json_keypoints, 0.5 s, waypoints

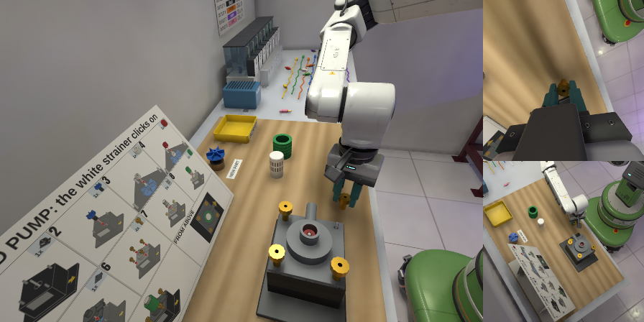R 581 43 67, -1 0 -100, -93 37 1, 24. Base. Camera 691 446 494, 23 -74 -63, -97 -21 -10
{"arm": {"points": [581.6, 42.9, 187.0, 601.4, 34.9, 66.8, 560.2, 51.2, 67.1]}, "base": [0.0, 0.0, 0.000]}

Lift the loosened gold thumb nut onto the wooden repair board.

{"arm": {"points": [581.6, 43.0, 167.4, 595.6, 36.5, 47.4, 566.5, 49.2, 47.5]}}
